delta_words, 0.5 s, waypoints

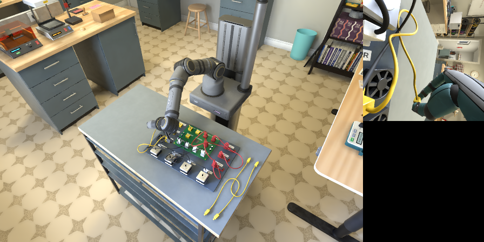R -173 843 762, 9 72 69, -99 0 13, 2, tips 13 29 104, 14 49 106, 5 38 55. Base. Camera 1758, -4 73 68, 100 5 0

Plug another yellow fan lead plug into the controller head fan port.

R right 35 up 61 away 1 tipnear 17 cw 5 tipleft 3 close 2t501507498i501493498m500500500
